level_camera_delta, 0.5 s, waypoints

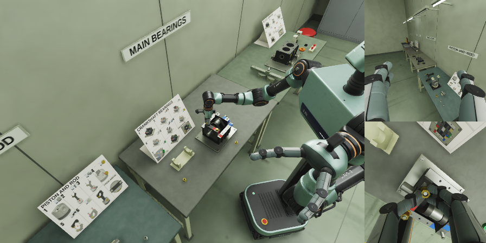R 100 1143 935, 1 100 0, 1 0 100, 8, tips 0 -14 144, 12 12 146, -12 9 145. L 173 436 187, -90 17 -40, -40 6 92, 126, tips 0 75 145, 12 -74 147, -12 -74 147. Base. Camera 1315, -5 77 64, 100 7 0

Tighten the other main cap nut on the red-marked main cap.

R497500500500629501492t500519490i500484493m500489495 L499500500500500500500 B500500500
